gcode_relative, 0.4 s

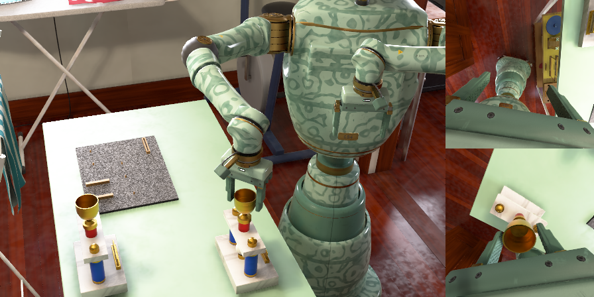R 562 -302 215, 0 0 -100, -44 -90 0, 64. L 349 -16 282, 0 0 -100, 0 -100 0, 110. Base. Camera 1662 -314 1139, -82 -3 -58, -5 100 1

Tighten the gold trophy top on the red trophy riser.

T1 G91 G1 X-0.1 Y-0.8 Z-0.9 A0.1 B0.0 C51.5 S64.0
